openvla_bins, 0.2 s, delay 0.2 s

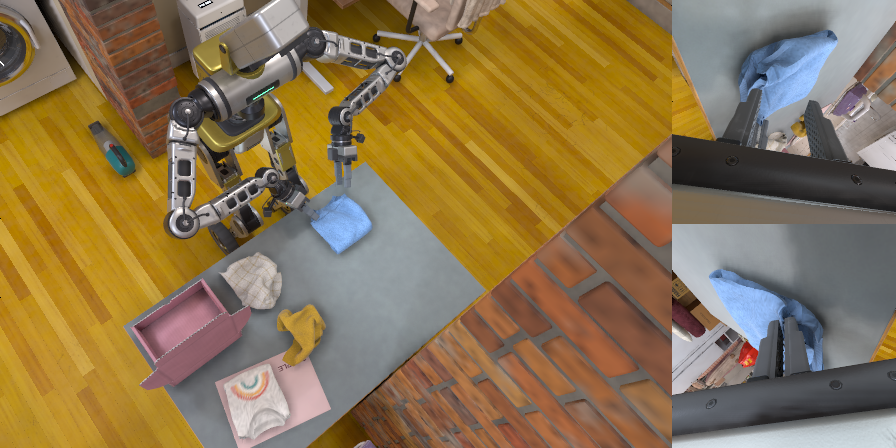R -70 -26 1675, 65 54 53, -50 -22 84, 4. L 23 -134 1678, 4 96 28, 49 22 -84, 44. Base. Camera 1546, 8 -42 -90

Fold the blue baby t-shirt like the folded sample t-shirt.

126 126 129 128 128 128 32 125 128 133 128 128 128 102 128 128 128
